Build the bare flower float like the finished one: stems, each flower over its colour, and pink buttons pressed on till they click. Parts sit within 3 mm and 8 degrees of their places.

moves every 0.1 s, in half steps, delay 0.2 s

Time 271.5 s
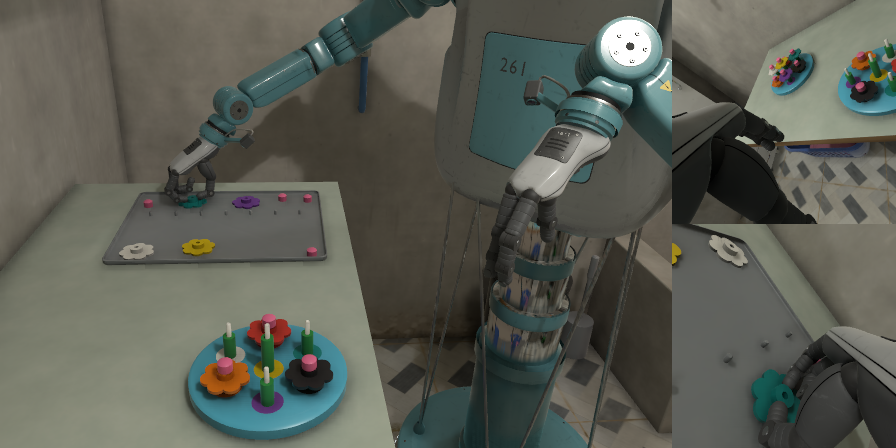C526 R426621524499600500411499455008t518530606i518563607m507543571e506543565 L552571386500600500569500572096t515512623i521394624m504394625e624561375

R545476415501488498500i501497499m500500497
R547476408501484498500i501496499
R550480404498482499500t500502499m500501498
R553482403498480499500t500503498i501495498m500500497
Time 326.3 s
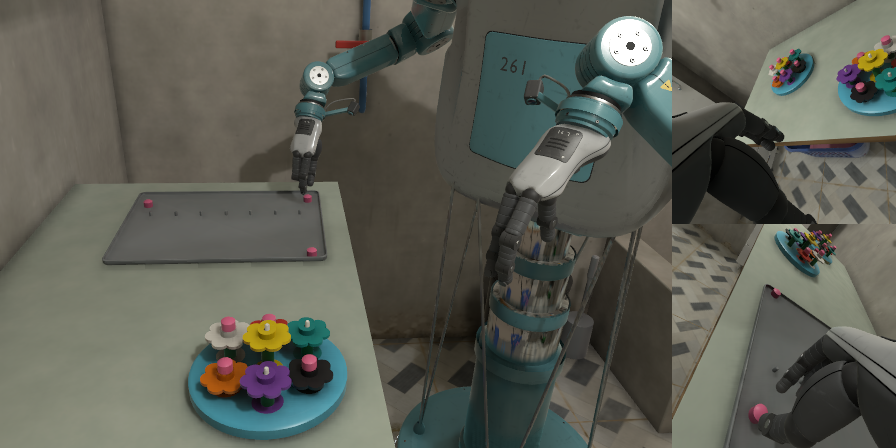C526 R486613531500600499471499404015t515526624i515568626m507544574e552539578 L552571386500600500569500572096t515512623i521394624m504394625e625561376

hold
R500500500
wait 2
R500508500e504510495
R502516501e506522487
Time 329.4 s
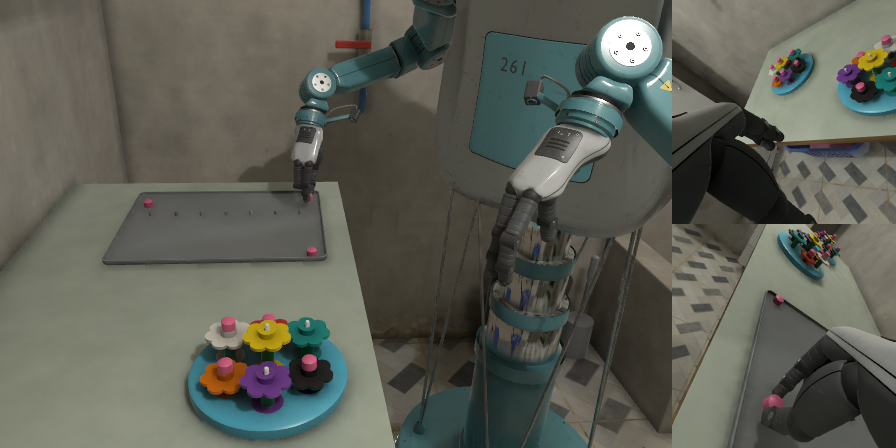C526 R487613519500600500472500404005t515532624i516559626m507544567e552545575 L552571386500600500569500572096t515512623i521394624m504394625e624561376

R505478389e461550465
R504480390500498500500e460556454
R504482390m500501498e454556446
R504482390e450556439
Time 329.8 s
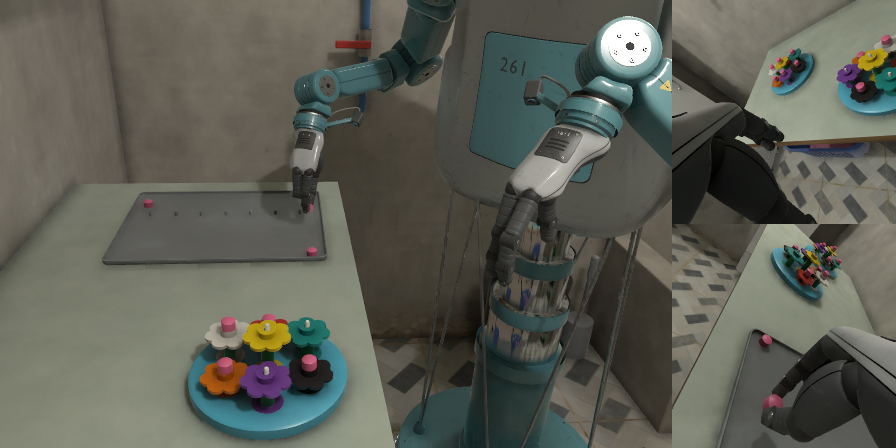C526 R488609496500600500473500404005t515532624i516559626m507544564e544553570 L552571386500600500569500572096t515512623i521394624m504394625e624561375

R505482389498498499500e451556429
R505484389e452552418
R505484389498498499500e454548411
R504486390500498500500e458542404
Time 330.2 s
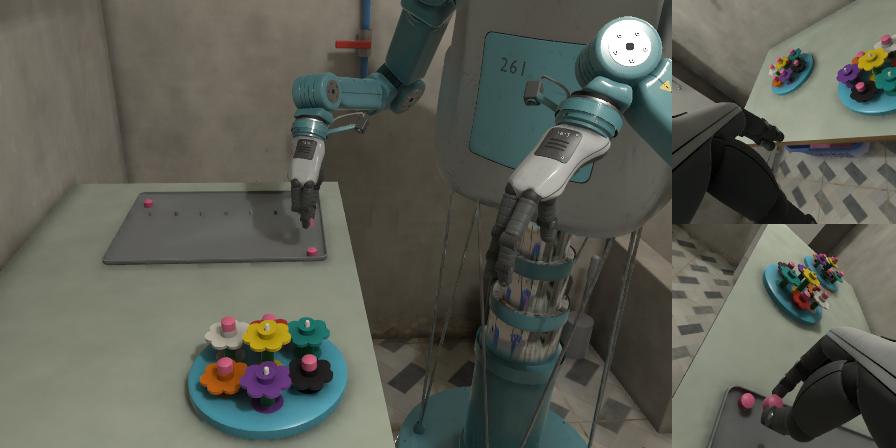C526 R489604469500600500475500403005t515532624i516559626m507545563e531568552 L552571386500600500569500572096t515512623i521394624m504394625e624561375

R504486390500498500500e464536399
R505486389e469528394
R505486389498498501500e474520394
R505488389498496501500e478512395
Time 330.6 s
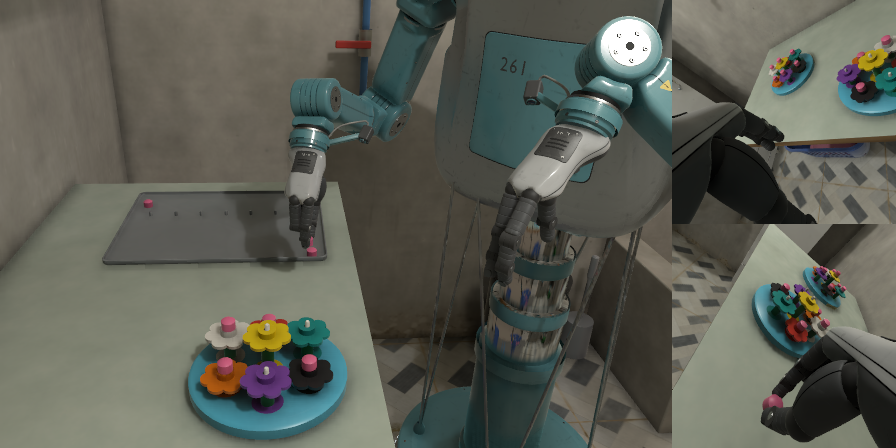C526 R490602448501600501476501403005t515532624i516559626m507545563e524574536 L552571386500600500569500572096t515512623i521394624m504394625e624561376

R505490389
R505490389500498500500
R507490389e462482411
R506494397498498499500e448470430
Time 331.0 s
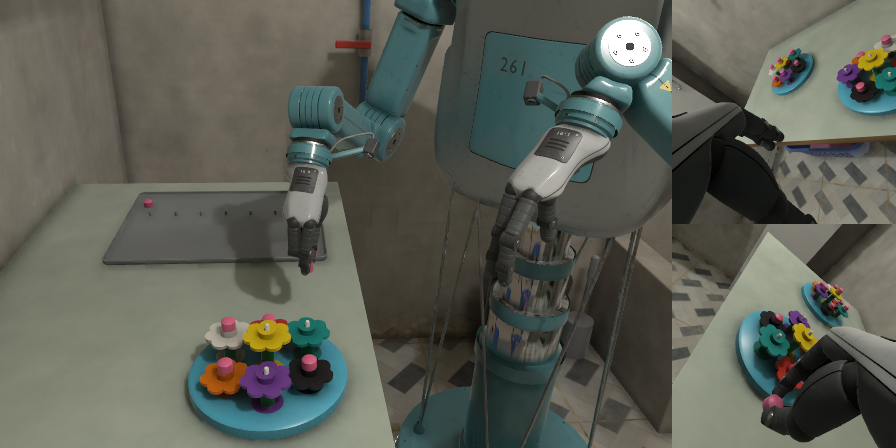C526 R491600424500600500477500403005t515532624i516559626m507545563e519577513 L552571386500600500569500572096t515512623i521394624m504394625e624561376

R503500409e454468440
R501504434e467474457
R503508457e483486472
R500508481
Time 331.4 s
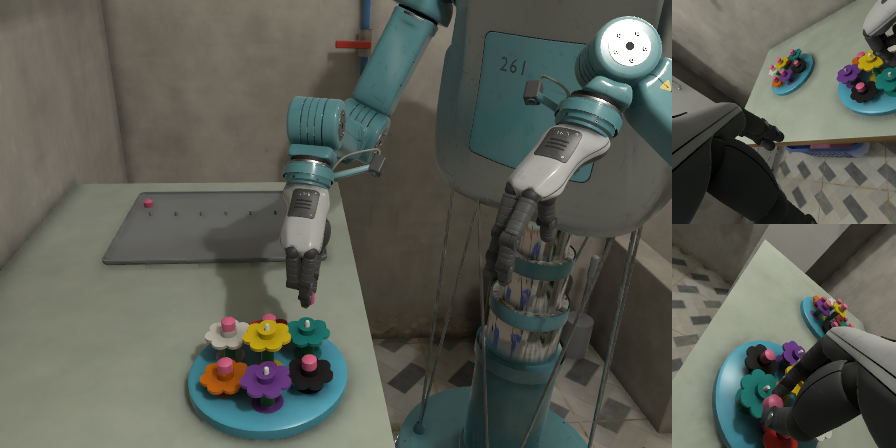C526 R492599402500600500479500402005t515532624i516559626m507545563e509571493 L552571386500600500569500572096t515512623i521394624m504394625e625561376

hold
hold
hold
hold
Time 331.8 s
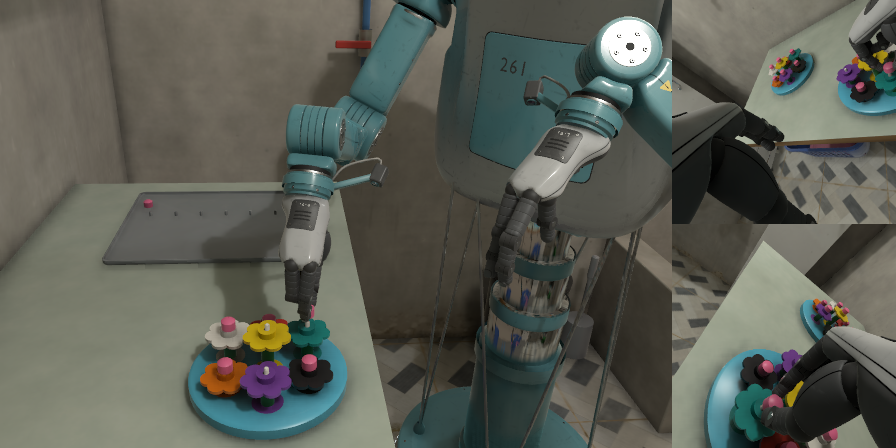C526 R492600399501600500478500402005t515532624i516559626m507545563e508570492 L552571386500600500569500572096t515512623i521394624m504394625e624561375

R500500500
R501502498
R500506494e490494499
R499508496e485492502
R498508499e486494504
R502508501e494498505
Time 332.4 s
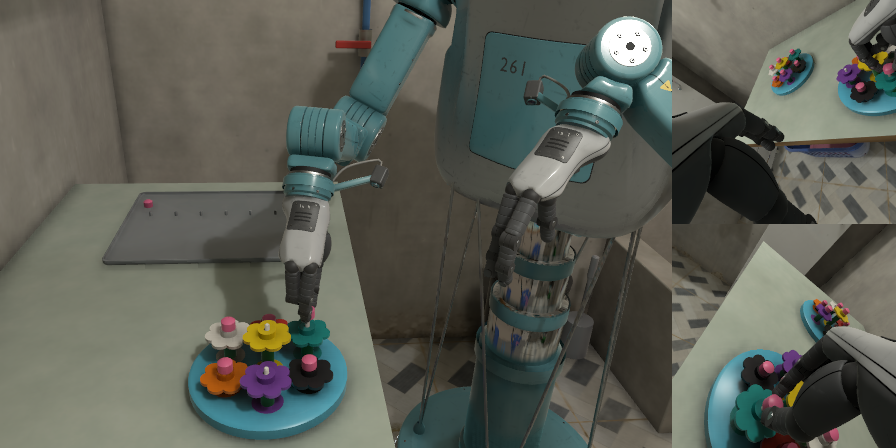C526 R492601399500600500479500402005t515532624i516559626m507545563e507569492 L552571386500600500569500572096t515512623i521394624m504394625e624561376

R500508500
R500510500t503514496i502487495
R500510500
hold
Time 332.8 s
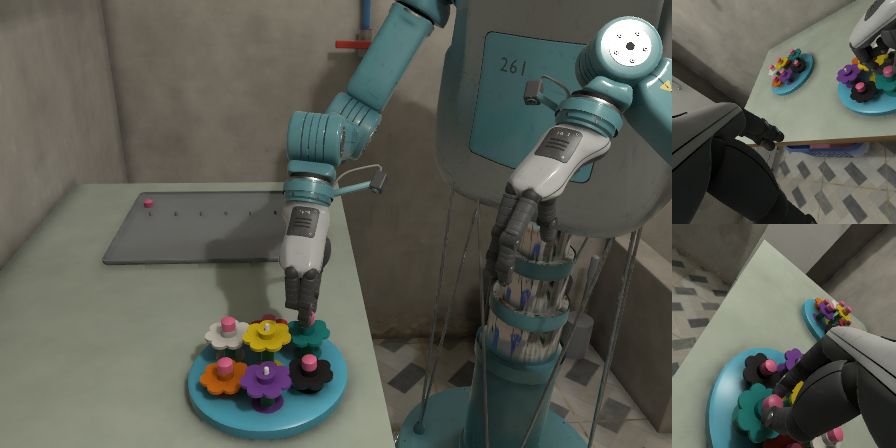C526 R492602399501600500478500402005t515532624i516559626m507545563e506569492 L552571386500600500569500572096t515512623i521394624m504394625e624561376

hold
Rt501511497i501490497
Rt500504499i500497499
Rt500499500i500501500
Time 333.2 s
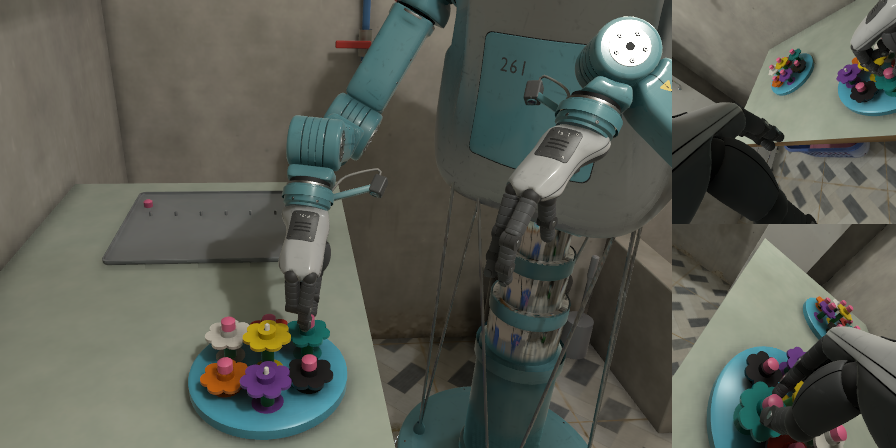C526 R492603399501600500479500402005t516532624i516559626m507545563e506569492 L552571386500600500569500572096t515512623i521394624m504394625e624561376

Ri500501500
Rt500498500i500501500
Rt500497500i500502500
Rt500494500i500507500m500500502
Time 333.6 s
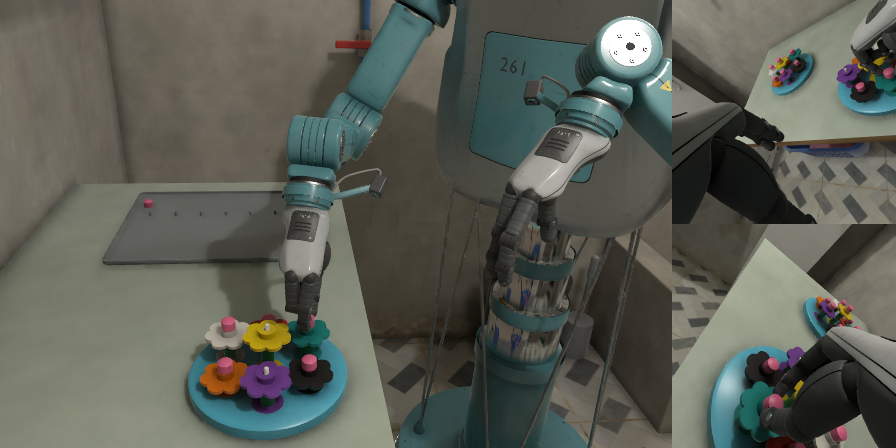C526 R492603399501600500479500402008t516530624i515561626m507545562e506569492 L552571386500600500569500572096t515512623i521394624m504394625e624561376

hold
Rt500498500m500499505
Rm499498508
R500498500m499498508
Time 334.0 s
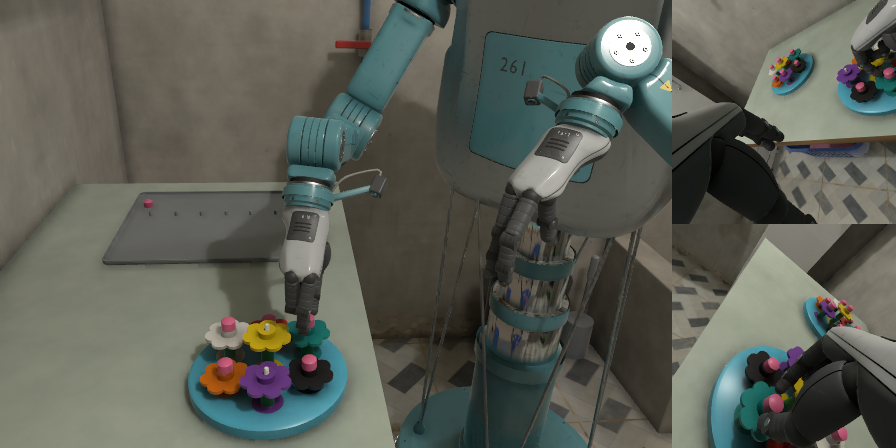C526 R492603399501600500478500402017t515525624i515568626m507545565e506569493 L552571386500600500569500572096t515512623i521394624m504394625e624561376

R500490500m500500506
R499480502m500500502
R500478506m500501502
R502482515m500500501
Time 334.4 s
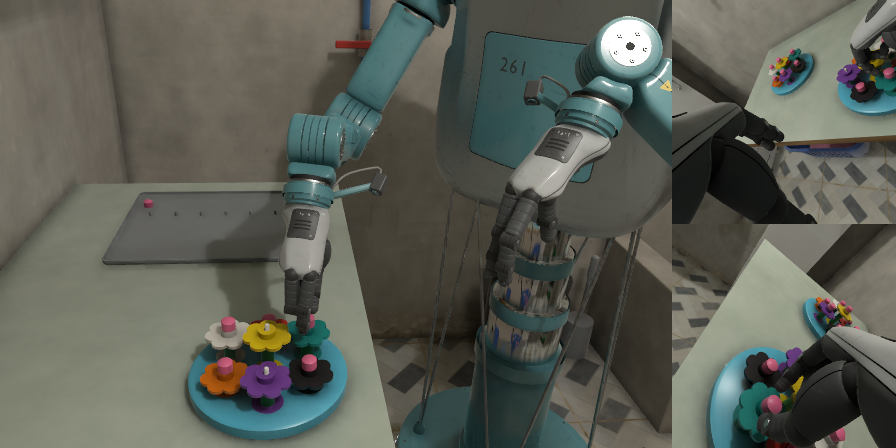C526 R492602399501600500479500402016t516525625i516569626m506543573e506569492 L552571386500600500569500572096t515512623i521394624m504394625e624561376

R504490526
R505496533
R502500521
R502500507
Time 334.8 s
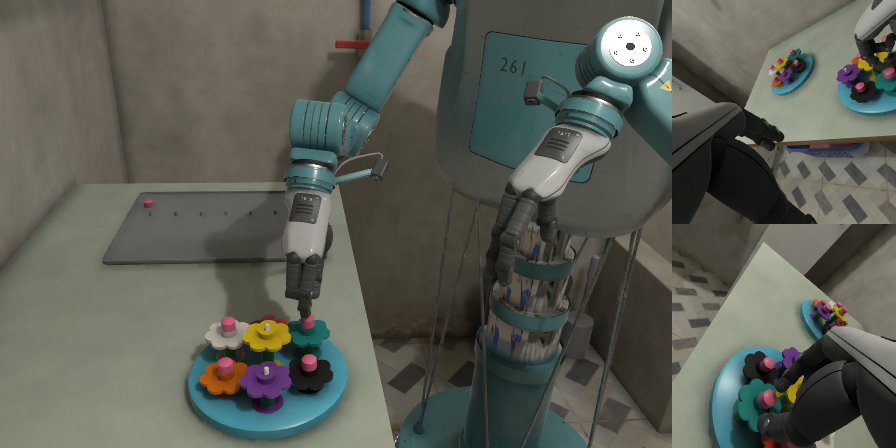C526 R492599404500600499478500402016t516525625i516568626m506543574e505570497 L552571386500600500569500572096t515512623i521394624m504394625e624561376

hold
R500500500
hold
R500504500
R500508500
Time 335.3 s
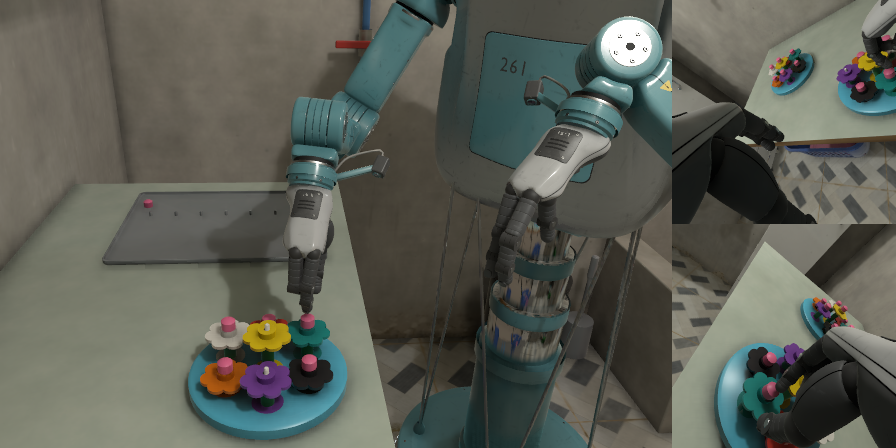C526 R493599405501600500478500402016t516525625i516568626m506543574e505570498 L552571386500600500569500572096t515512623i521394624m504394625e624561376

R501516502
R501522502
R501534504502500501500
R500544506i499500500
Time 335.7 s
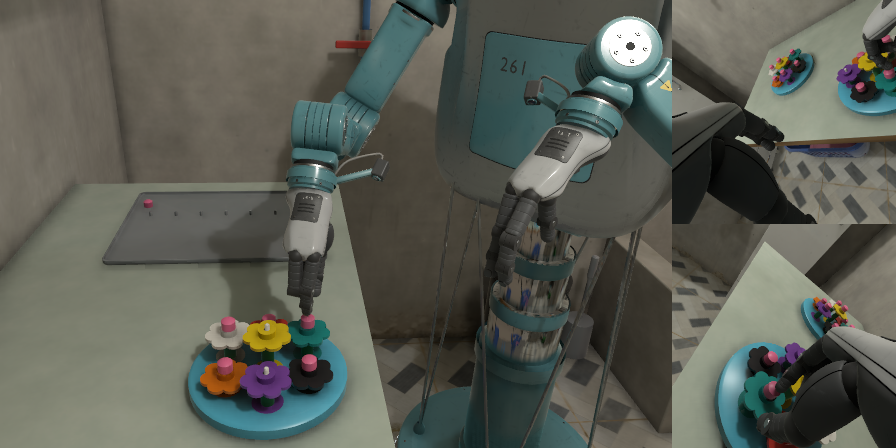C526 R493600404500600498479498402015t516525625i516567626m506543574e506570498 L552571386500600500569500572096t515512623i521394624m504394625e624561376

R501544509
R501538511i499503501
R499516510i500504501
R500494508i500505502
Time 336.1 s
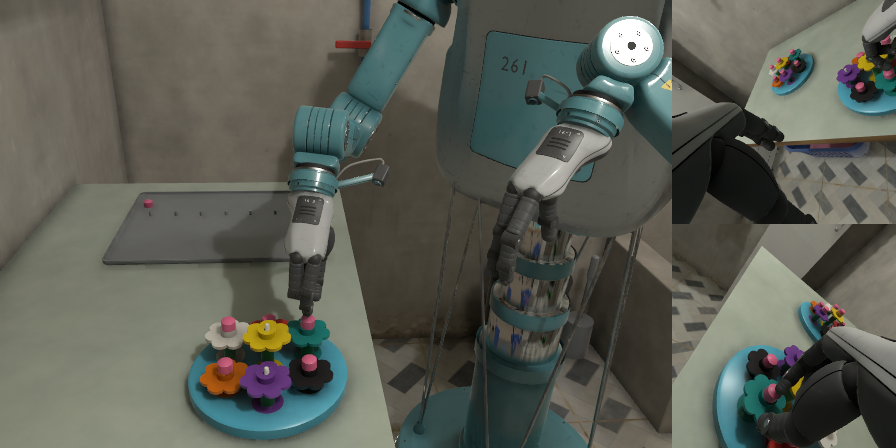C526 R493601404499600495479495402014t516525625i515565624m506543574e506571499 L552571386500600500569500572096t515512623i521394624m504394625e625561376

R499490504
hold
Ri500499500
Ri500498499
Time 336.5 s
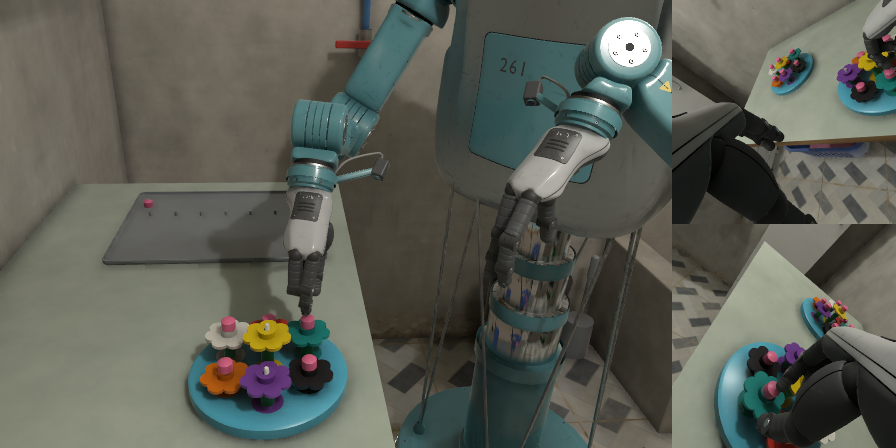C526 R493599405500600499479499402016t516525625i515570626m506543574e505570498 L552571386500600500569500572096t515512623i521394624m504394625e624561375

R497498503
R487494515500502500500
R476492530500506500500
R461494553500516500500
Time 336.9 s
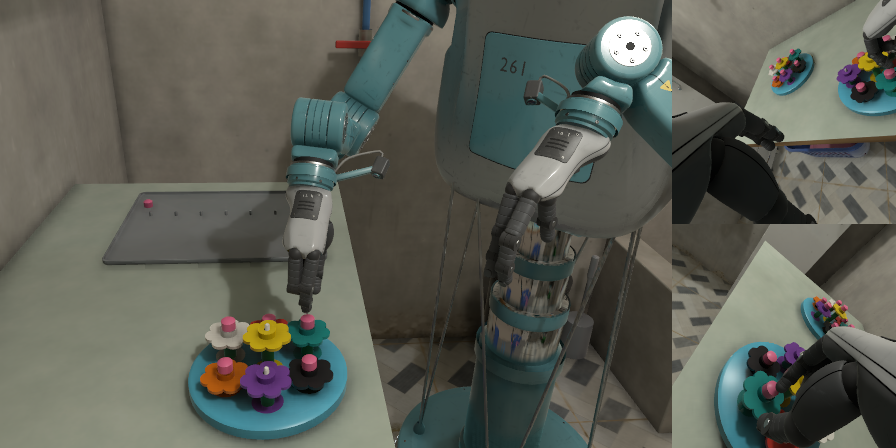C526 R492599405500600500478500402015t516525625i515568625m506543574e505570498 L552571386500600500569500572096t515512623i521394624m504394625e624561375

R448496568500526500500
R445500571500534500500
R449502566500536500500
R452502561500538500500
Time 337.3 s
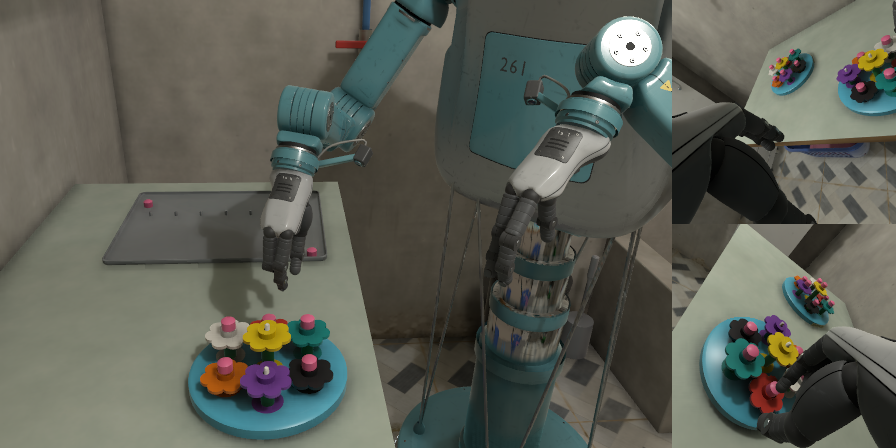C526 R483598417500600499465499406015t516525625i515568625m506543574e504570507 L552571386500600500569500572096t515512623i521394624m504394625e624561375

R452504561502538501500
R454506561502536501500
R452504561500536500500
R452504561500538500500
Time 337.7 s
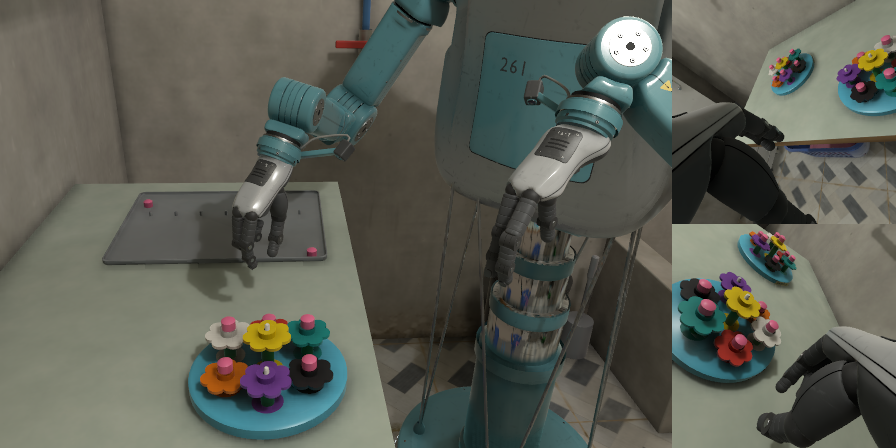C526 R473598430500600500441500420015t516525625i515568625m506543574e505571516 L552571386500600500569500572096t515512623i521394624m504394625e624561376

R452506561502538501500
R454508561502538501500
R454506561500538500500
R452506561500536500500
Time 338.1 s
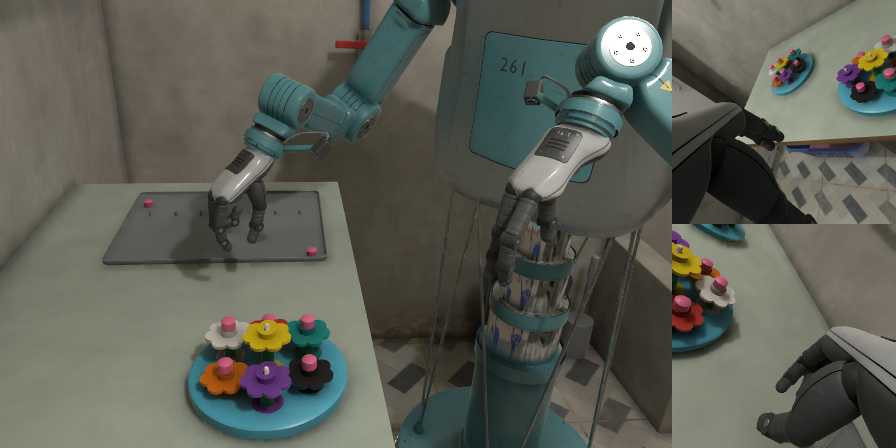C526 R461600445500600500419500442015t516525625i515568625m506543574e508571524 L552571386500600500569500572096t515512623i521394624m504394625e624561376

R452508561502536501500
R452508561502538501500
R454508561500538500500
R454508561500536500500
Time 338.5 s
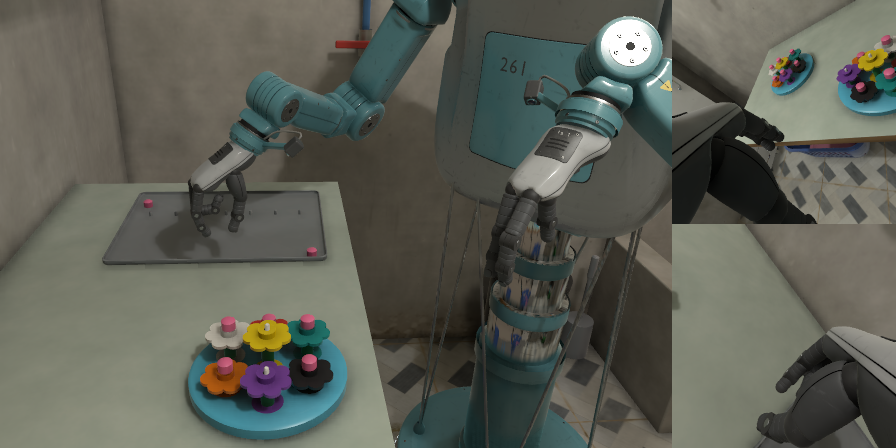C526 R452601457500600500407500463015t516525625i515568625m506543574e510571527 L552571386500600500569500572096t515512623i521394624m504394625e624561376

R454508561502536501500
R452508561502538501500
R452508561501538502500
R454508561499538502500
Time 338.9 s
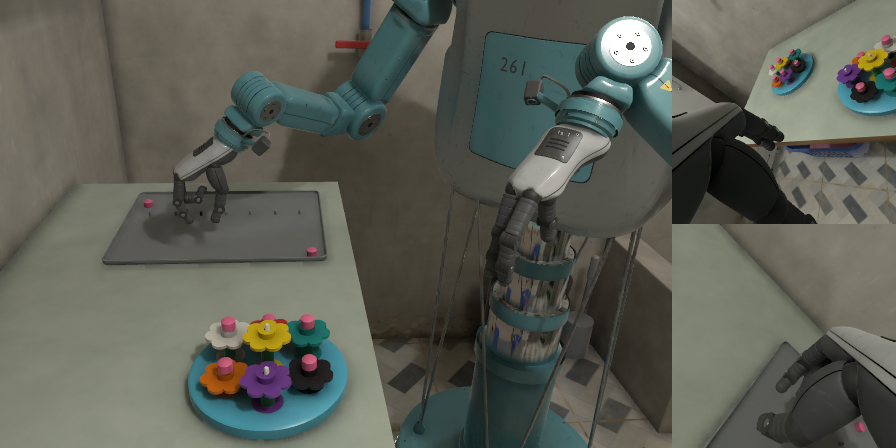C526 R441603471501600500400501493015t516525625i515568625m506543574e511572529 L552571386500600500569500572096t515512623i521394624m504394625e624561376

R454508561500536500500e488494498
R453508559502536501500e482492497
R453508559502538501500
R452510561500538500500
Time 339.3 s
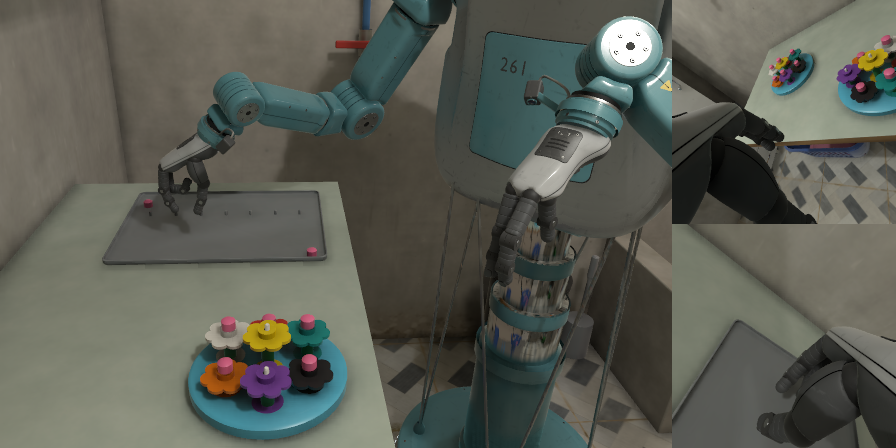C526 R433604483500600500401500517015t516525625i515568625m506543574e510571529 L552571386500600500569500572096t515512623i521394624m504394625e624561376

R454510561500536500500
R454510561502536501500
R452510561502538501500
R452512563500538500500
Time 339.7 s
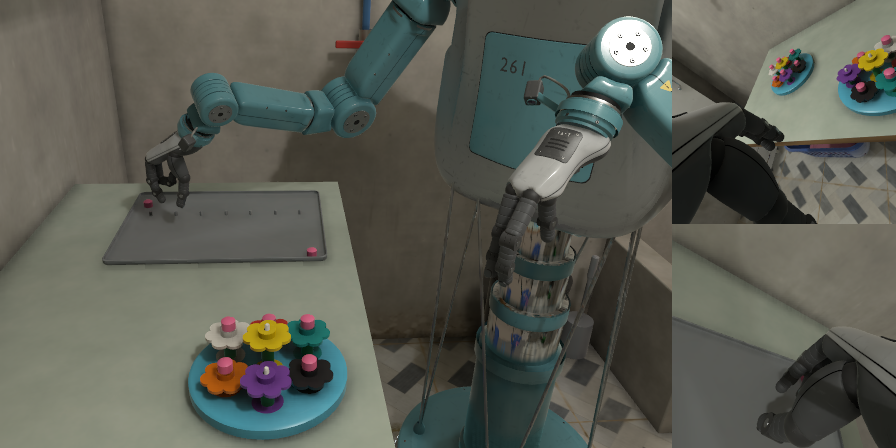C526 R422606496500600499410501544015t516525625i515568625m506543574e506570526 L552571386500600500569500572096t515512623i521394624m504394625e624561375

R449514566499536502500
R448516568501528502500
R449518564502520501500
R462518549500512500500
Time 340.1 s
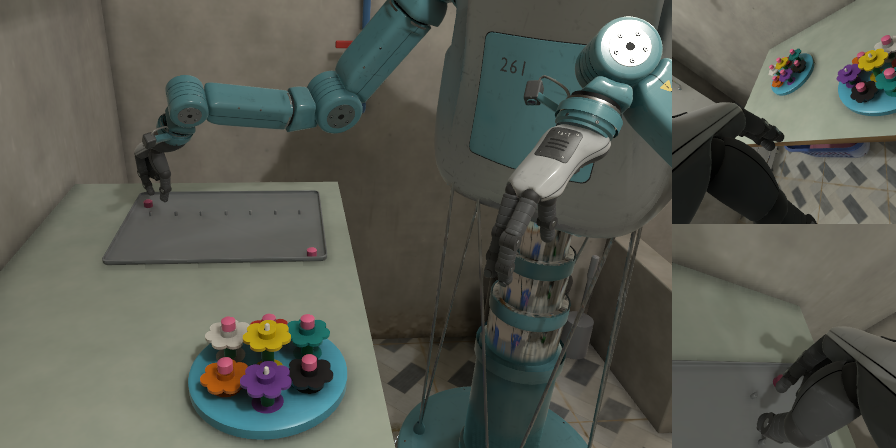C526 R410610512500600500426500567015t516525625i515568625m506543574e497565522 L552571386500600500569500572096t515512623i521394624m504394625e624561375

R476516532
R489510515
hold
R500500500
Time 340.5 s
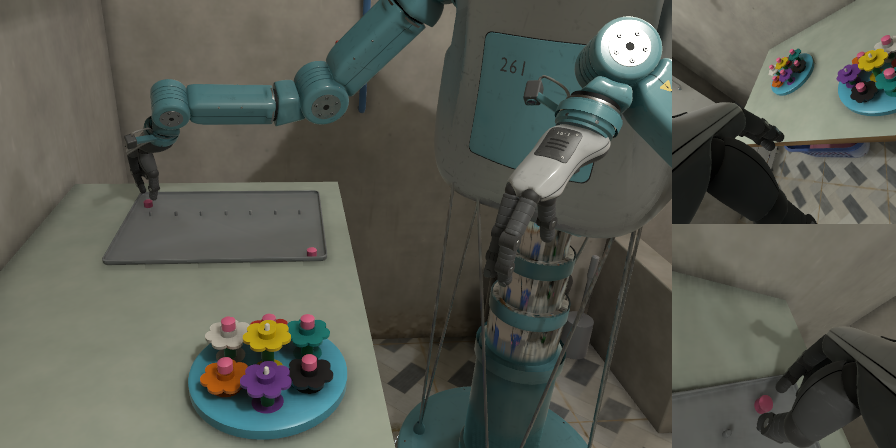C526 R404613519500600499430501571015t516525625i515568625m506543574e493561522 L552571386500600500569500572096t515512623i521394624m504394625e624561376

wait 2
R499508502
R498518501
R498522499
R500522500
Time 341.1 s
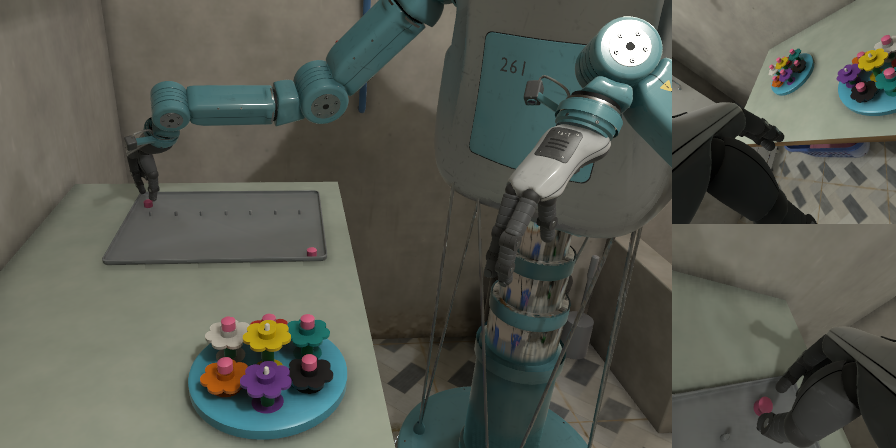C526 R404615519500600499430500571015t516525625i515568625m506543574e493561521 L552571386500600500569500572096t515512623i521394624m504394625e624561376

R500518500
R500512500
hold
hold
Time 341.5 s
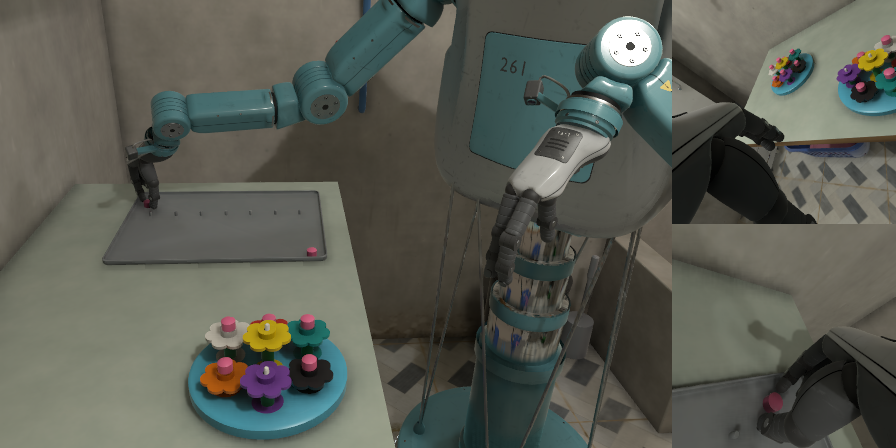C526 R404618519500600500430500571015t516525625i515568625m506543574e492561520 L552571386500600500569500572096t515512623i521394624m504394625e624561375

hold
Rt500505500i500496500
hold
Rt500505500i500496500
Rt499505500i500496500
Rt499504500i500496500
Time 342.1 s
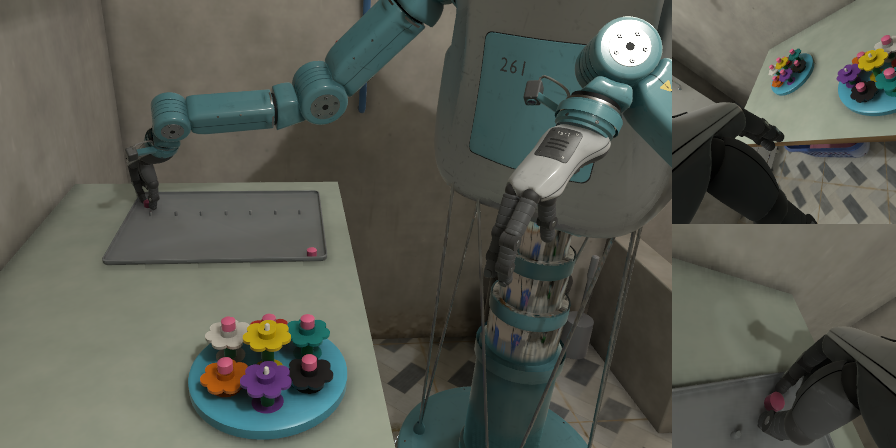C526 R404619519500600500430500571011t516529625i515565625m506543574e492561520 L552571386500600500569500572096t515512623i521394624m504394625e624561376

Rt499505500i500495500
Rt500503499i500497499
Rt501507497i501493497m500500498
Rt502512496i502488496m500500497
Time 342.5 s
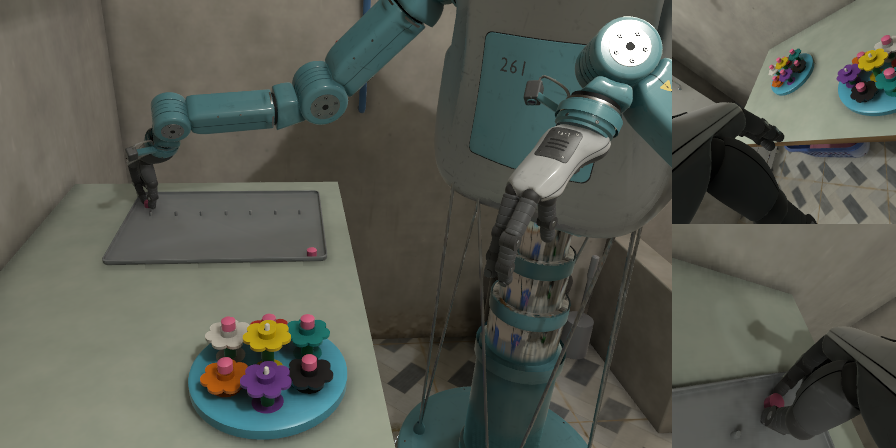C526 R404619519500600500430500571005t515532625i515562626m506543574e492561520 L552571386500600500569500572096t515512623i521394624m504394625e624561376

Rt502513496i502488496m500500497
R502496499m500500497
R504486493m500500497
R514478475500498500500m500500497
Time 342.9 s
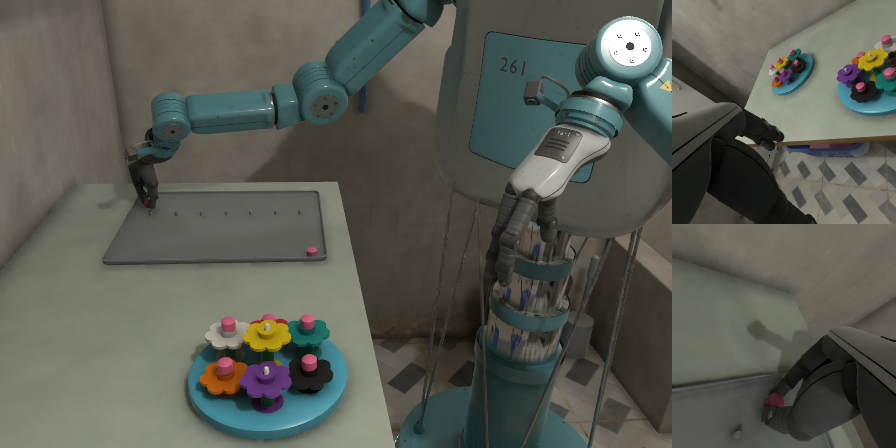C526 R404619519500600500430500571004t515533624i516561625m507544572e492561520 L552571386500600500569500572096t515512623i521394624m504394625e624561376

R528472448500492500500m500500497
R539472426500484500500e527522500
R547474414502476501500m500500497e529522501
R549476406500468500500
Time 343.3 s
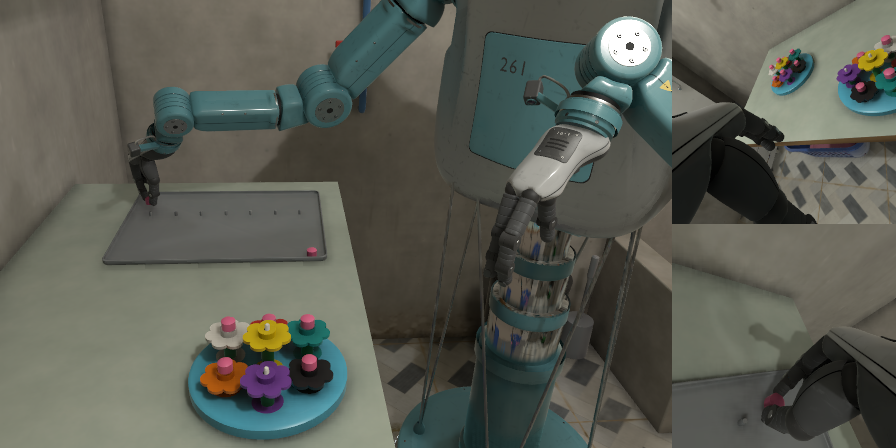C526 R407614514500600499428500569004t515533624i516561625m507544568e495564520 L552571386500600500569500572096t515512623i521394624m504394625e624561376

R550476404501464498500m500500497
R552478405501464498500
R552480405500464500500
R552480405498464499500m500501499
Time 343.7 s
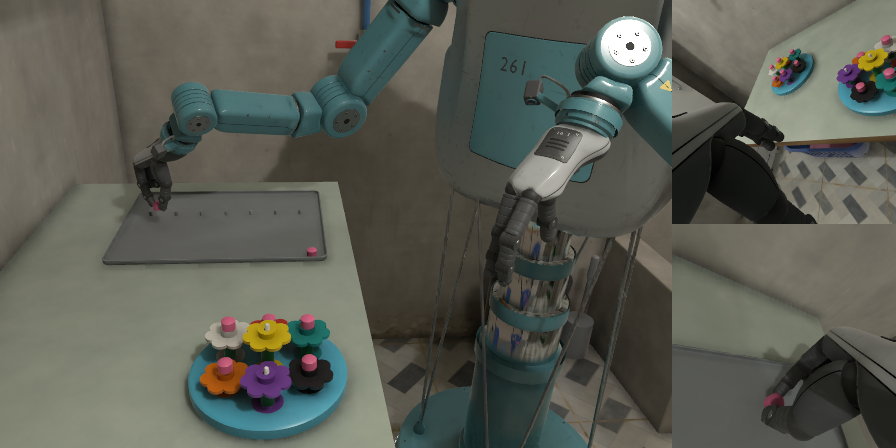C526 R418609495500600500415499552004t515533624i516561625m507544565e502568520 L552571386500600500569500572096t515512623i521394624m504394625e624561376

R550480404498464499500
R550482404501464498500e506504481
R550482404501464498500e502502480
R550482404498464499500
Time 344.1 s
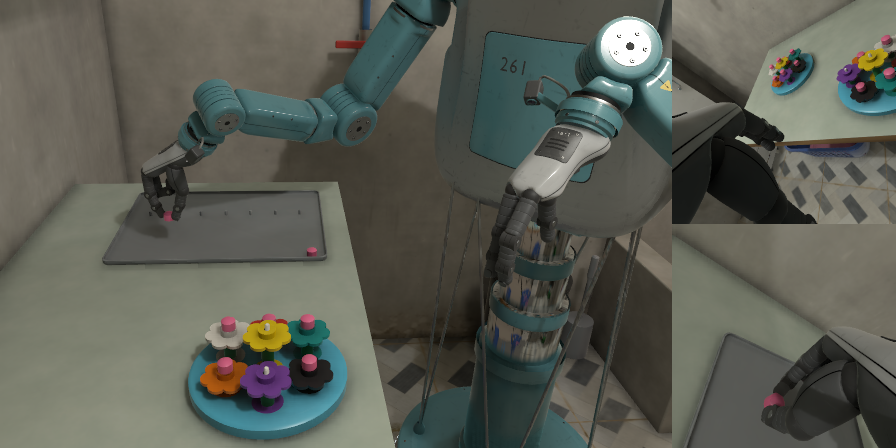C526 R429604474499600500404499528004t515533624i516561625m507545563e506571516 L552571386500600500569500572096t515512623i521394624m504394625e625561376

R552482405498464499500
R552484405500464500500
R553486403500464500500
R551486403500464500500
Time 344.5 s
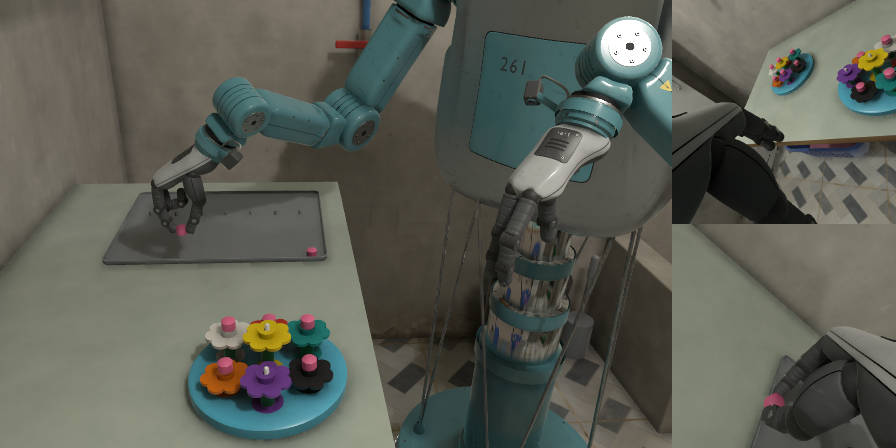C526 R441600451500600500400500498005t515533624i516561625m507545563e507572509 L552571386500600500569500572096t515512623i521394624m504394625e625561376

R550486404498464499500
R552486405498464499500
R552488405500464500500
R551490403501464498500e494486450
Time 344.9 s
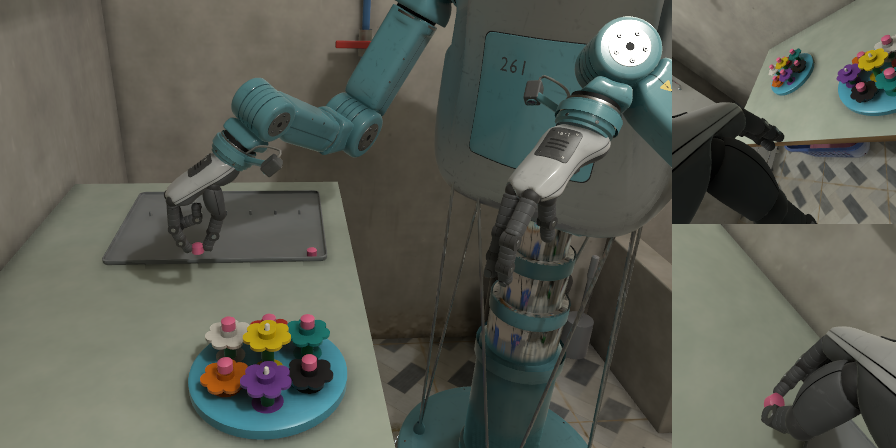C526 R451598433499600500403499475005t515533624i516561625m507545563e507571501 L552571386500600500569500572096t515512623i521394624m504394625e625561376

R551490403498464499500e482478455
R553492403498464499500e477472458
R553494403498464499500e469464457
R552496405500464500500e468458453
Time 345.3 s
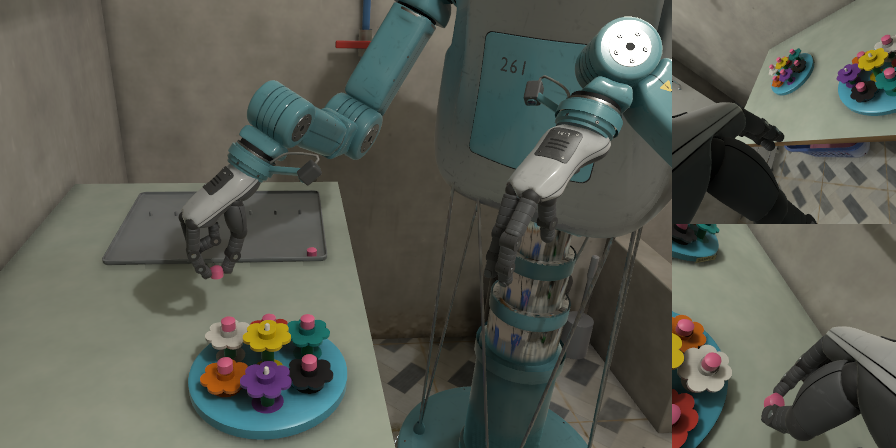C526 R463595410499600500415499447005t515533624i516561625m507545563e504567489 L552571386500600500569500572096t515512623i521394624m504394625e624561376

R549500406500468500500e486462443
R549508408499474498500e509472438
R547514416499482498500
R537520434498488499500
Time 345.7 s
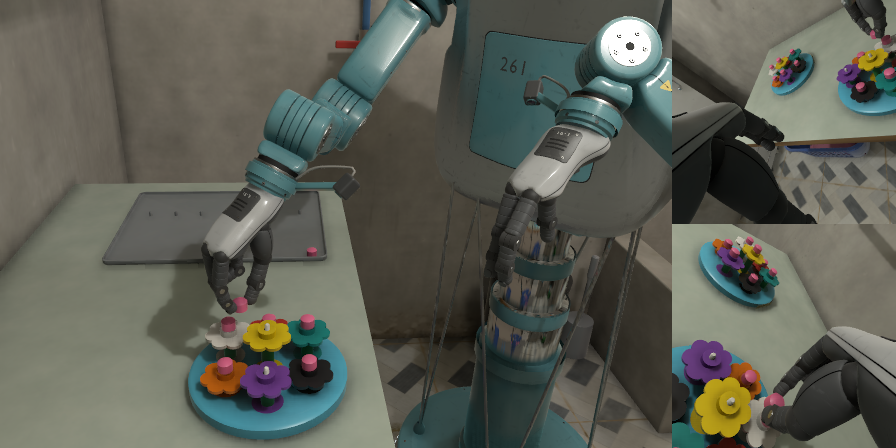C526 R474595389499600501431500428005t515533624i516561625m507545563e501559476 L552571386500600500569500572096t515512623i521394624m504394625e624561376

R522524461
R510522482
hold
R501502498
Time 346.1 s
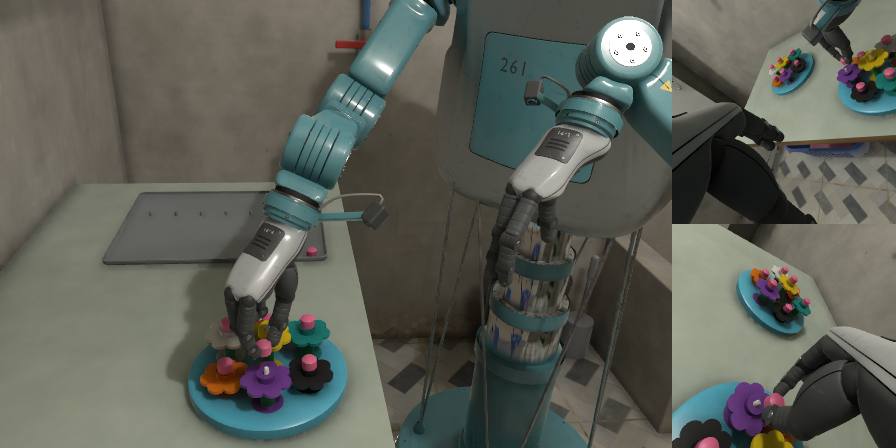C526 R481598378500600500436500423005t515533624i516561625m507545563e505556469 L552571386500600500569500572096t515512623i521394624m504394625e624561375

hold
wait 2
R500502500
R501506498
R501508498
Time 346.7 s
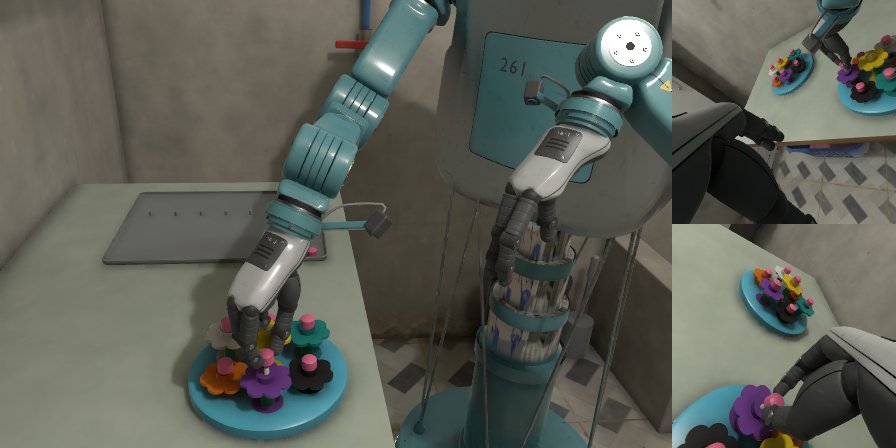C526 R481600377500600500436500423005t515533624i516561625m507545563e506556468 L552571386500600500569500572096t515512623i521394624m504394625e624561375

R501508498
R500510500
R500510500
R500510500
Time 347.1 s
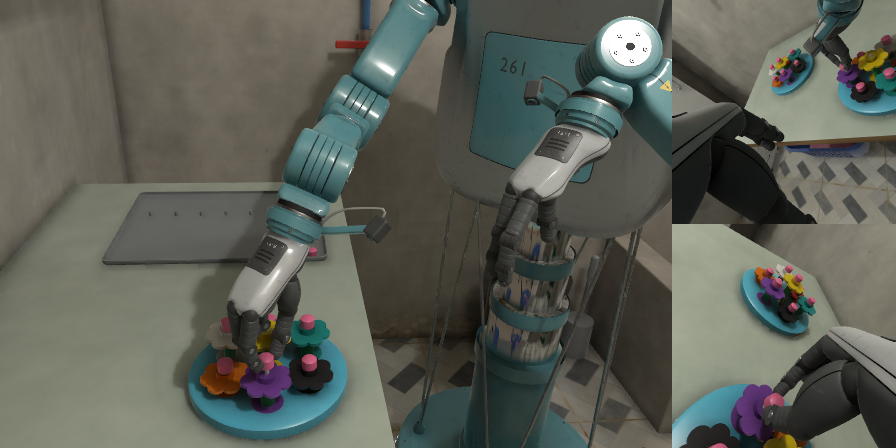C526 R481601376500600500436500423005t515533624i516561625m507545563e507556468 L552571386500600500569500572096t515512623i521394624m504394625e624561375

R500508500
hold
hold
Rt501509497i501492497
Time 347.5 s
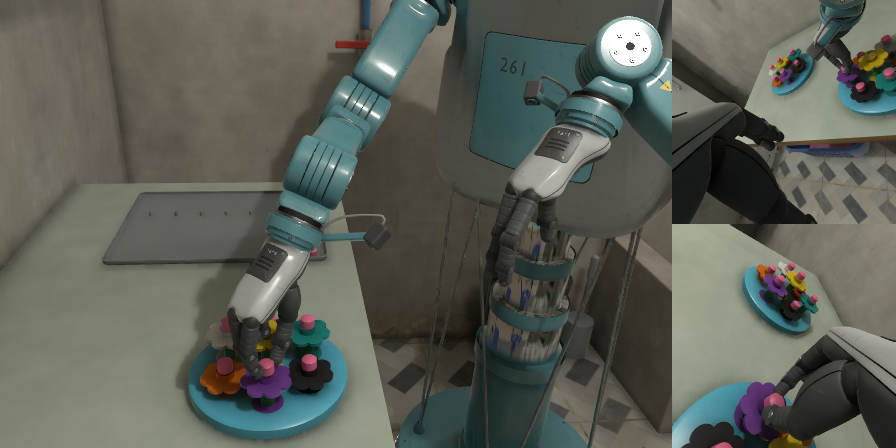C526 R481603376500600500436500423005t515533624i516561625m507545563e507557468 L552571386500600500569500572096t515512623i521394624m504394625e624561375

Rt500503499i500497499
Rt500499500i500501500
Rt500499500i500501500
Rt500498500i500502500
Rt500498500i500502500
Rt500495500i500504500m500500502
Rt500495500m500500504
Rm500500506
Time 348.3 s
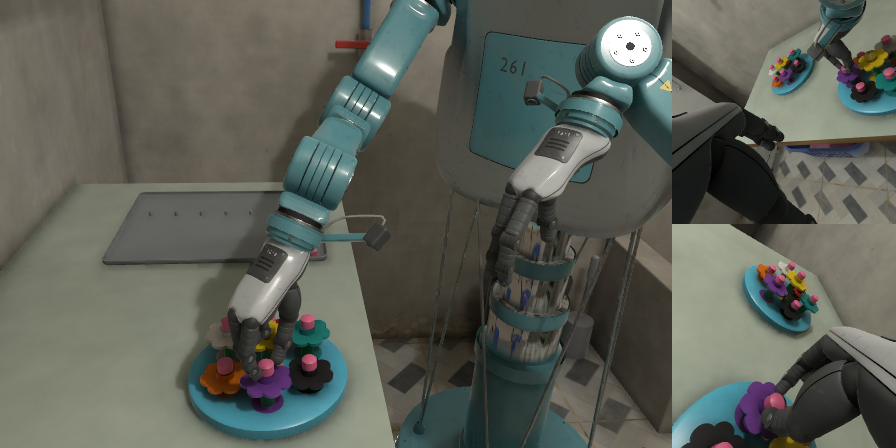C526 R481603376500600500436500423009t515530624i515564625m507545563e507557468 L552571386500600500569500572096t515512623i521394624m504394625e624561375

Rm499500506
Rm499501504
R500490500m500500502
R502480501m500500502
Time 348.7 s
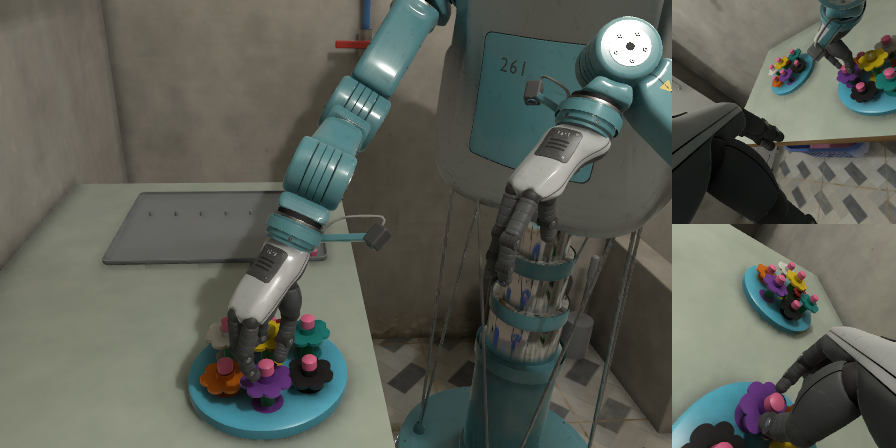C526 R481603376500600500436500423015t515526624i515567625m506545570e507557468 L552571386500600500569500572096t515512623i521394624m504394625e624561375

R503476505
R507482512m500500502
R513490521
R518496524
